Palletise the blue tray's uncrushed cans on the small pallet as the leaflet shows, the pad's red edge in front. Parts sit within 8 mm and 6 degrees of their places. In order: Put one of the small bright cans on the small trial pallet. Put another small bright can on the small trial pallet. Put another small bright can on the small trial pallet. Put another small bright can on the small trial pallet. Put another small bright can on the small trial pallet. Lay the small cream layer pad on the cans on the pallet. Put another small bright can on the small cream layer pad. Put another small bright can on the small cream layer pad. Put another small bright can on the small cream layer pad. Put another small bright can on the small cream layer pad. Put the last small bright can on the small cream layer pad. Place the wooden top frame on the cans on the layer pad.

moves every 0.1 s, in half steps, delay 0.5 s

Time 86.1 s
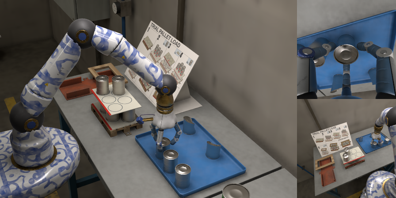C533 R522742554500600500530500595053t500464647i530517646m471517646e455634556

R500442500t500528488i467481481m533481481
R500414500t500526489i468481482m532481482
R497400502i469482482m531481482
R486404515500496500500t500525490i470482483m530482483
R471418531500494500500
R450440553500492500500
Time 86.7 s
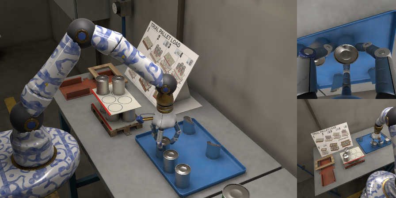C533 R522738554500600500530500595048t500467646i527516646m473516646e452632555

R434460569498490501500
R426476578500488503500
R423484582501488502500
R422490580501488502500
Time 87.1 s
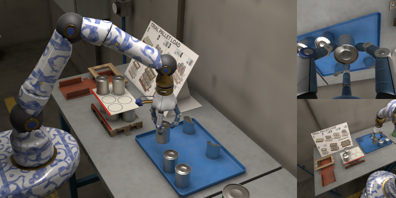C533 R520719556501600500528500596048t500467646i527516646m473516646e443626552

R421490582500488500500
R422490583498486501500
R423490582500486503500
R423490582501488502500
